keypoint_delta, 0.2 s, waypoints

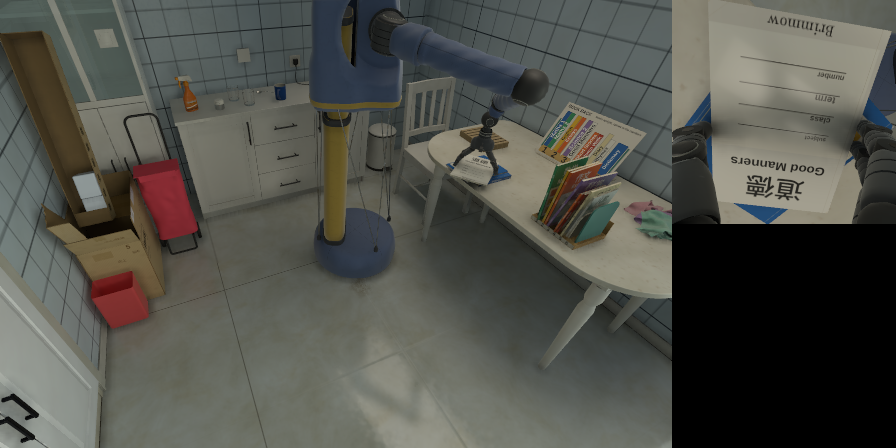R 742 962 1620, 0 100 0, -89 0 46, 152, tips 0 -102 170, 15 102 172, -15 100 172. Base. Camera 1754, 1 64 77, 100 -1 0

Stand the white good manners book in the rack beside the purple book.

R493501485518501576480500425t500503502i500495502m500497501
